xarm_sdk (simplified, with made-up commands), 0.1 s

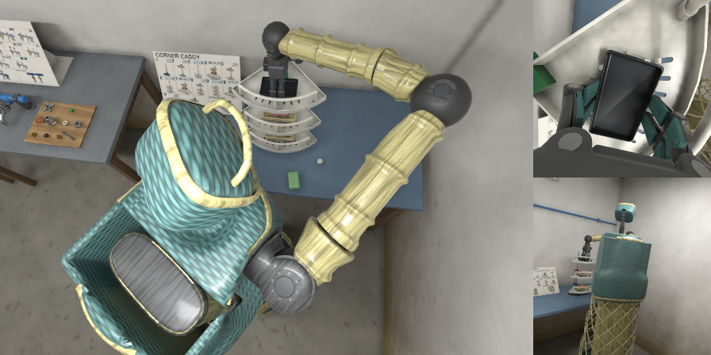R 569 242 410, 4 2 -100, -84 -54 -5, 78. Base. Camera 52 -221 1297, 22 27 -94, 66 -75 -6
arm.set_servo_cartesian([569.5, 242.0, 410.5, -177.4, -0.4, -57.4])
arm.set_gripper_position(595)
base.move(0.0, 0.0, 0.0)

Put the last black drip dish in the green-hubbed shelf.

arm.set_servo_cartesian([569.7, 241.8, 409.1, -177.4, -0.4, -57.4])
arm.set_gripper_position(694)
